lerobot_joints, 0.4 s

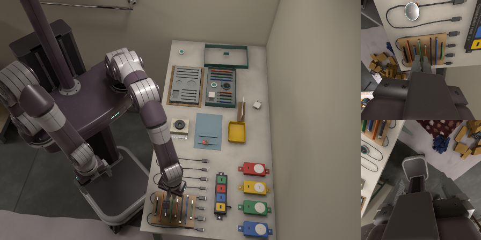R joints -10 -2 36 118 0 28 10, 320 -135 1053, 0 0 -100, 0 -100 0, 94. L joints -16 51 17 76 0 37 131, 507 68 937, -1 0 -100, 90 43 -1, 8. Torso joints 803. Base. Camera 853 -194 2146, -41 36 -84, 66 75 0
{"right_j1.pos": -10.2, "right_j2.pos": -2.0, "right_j3.pos": 36.0, "right_j4.pos": 118.1, "right_j5.pos": 0.4, "right_j6.pos": 28.0, "right_j7.pos": 9.8, "right_grip.pos": 100, "left_j1.pos": -15.6, "left_j2.pos": 50.6, "left_j3.pos": 16.7, "left_j4.pos": 76.5, "left_j5.pos": 0.0, "left_j6.pos": 36.8, "left_j7.pos": 131.0, "left_grip.pos": 9, "t1.pos": 802.8, "forward.pos": 0.0, "left.pos": 0.0, "turn_left.pos": 0.0}

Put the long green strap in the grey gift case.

{"right_j1.pos": -10.2, "right_j2.pos": -2.0, "right_j3.pos": 36.0, "right_j4.pos": 118.1, "right_j5.pos": 0.5, "right_j6.pos": 28.0, "right_j7.pos": 9.8, "right_grip.pos": 100, "left_j1.pos": -17.1, "left_j2.pos": 61.6, "left_j3.pos": 15.5, "left_j4.pos": 67.2, "left_j5.pos": 0.0, "left_j6.pos": 36.0, "left_j7.pos": 149.9, "left_grip.pos": 10, "t1.pos": 802.8, "forward.pos": -0.3, "left.pos": 0.0, "turn_left.pos": 0.0}
